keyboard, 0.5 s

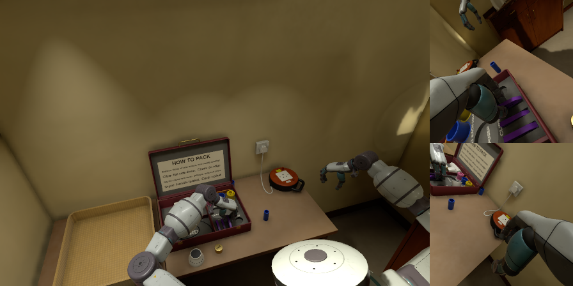R 613 1023 1061, 0 100 1, -66 -1 75, 58, tips 22 19 153, 30 97 155, 5 97 155. L 40 1176 959, -1 100 4, -96 0 -27, 6, tips 22 -45 153, 30 -72 154, 6 -72 154. Base. Camera 1249, -2 57 82, 100 3 0

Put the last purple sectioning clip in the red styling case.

L> d1 f6 w4 k3 x6
